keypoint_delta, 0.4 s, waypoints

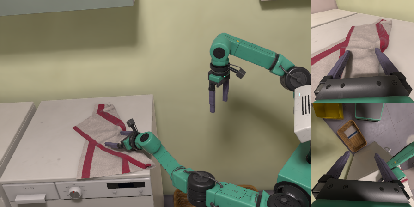R 183 745 1076, 0 100 0, -64 0 -76, 80. L -250 935 1137, -70 38 61, 66 0 75, 80. Camera 1799, -5 56 83, 100 8 0

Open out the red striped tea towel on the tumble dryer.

R499500501 L493480487496499499499499497
